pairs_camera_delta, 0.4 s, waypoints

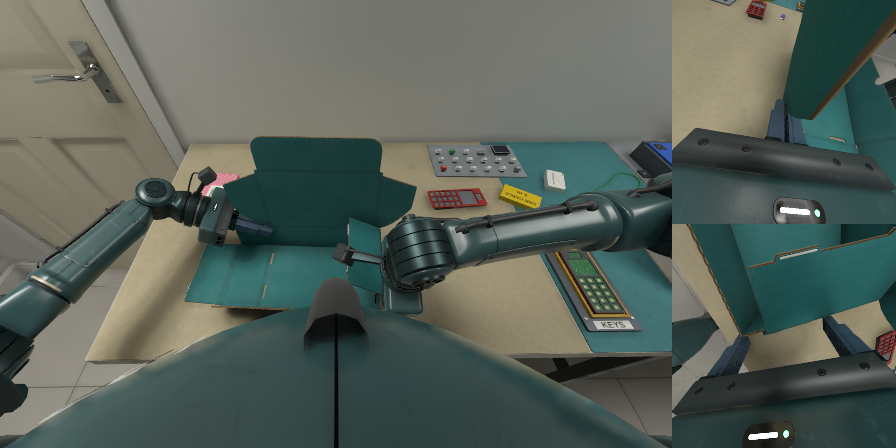R 95 114 499, 2 40 92, 3 -92 40, 102. L -146 11 594, 90 27 34, 0 78 -63, 2. Base. Head 0 52. Camera 535, 0 -62 -79

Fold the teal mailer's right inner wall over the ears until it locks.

R: position x=-16 y=-14 z=+2 rotation rx=+2.2 ry=-1.2 rz=-1.0 grip=-27 | L: position x=+2 y=+7 z=+5 rotation rx=-1.0 ry=-2.2 rz=+1.3 grip=-2 | base forward=+0 left=+0 turn_left=+0.0 | head pan=+0.1 tilt=+0.0
